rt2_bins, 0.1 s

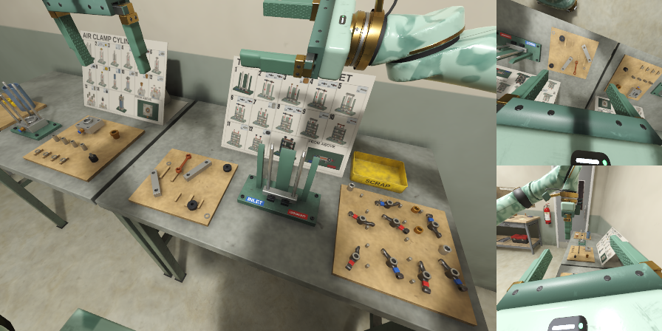R 493 102 430, 2 100 0, 96 -2 29, 110. L 454 356 376, 0 0 -100, 0 100 0, 110. Base. Camera 143 22 523, 66 19 -72, 27 -96 0

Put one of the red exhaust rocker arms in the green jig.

0 145 123 118 132 163 107 0 128 128 128 128 128 128 0 128 128 128
